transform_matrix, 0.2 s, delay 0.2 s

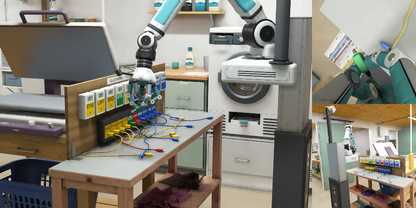R 433 400 212, 0 31 -95, -24 -92 -30, 39, tips 0 28 101, 12 -2 143, 16 22 108, -16 22 108, -12 -2 143. Base. Camera -346 2102 562, 38 -91 -18, -92 -38 0
matrix: 0.970 -0.243 0.004 0.433 -0.232 -0.922 0.310 0.400 -0.072 -0.301 -0.951 0.212; gripper: 0.039; thumb: 0.000 0.028 0.101; index: 0.012 -0.002 0.143; middle: 0.016 0.022 0.108; ring: -0.016 0.022 0.108; little: -0.012 -0.002 0.143
base: 0.000 0.000 0.000

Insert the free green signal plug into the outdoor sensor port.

matrix: 0.870 -0.491 0.043 0.433 -0.478 -0.818 0.319 0.324 -0.121 -0.298 -0.947 0.268; thumb: 0.000 0.028 0.100; index: -0.005 -0.002 0.132; little: 0.005 -0.001 0.132
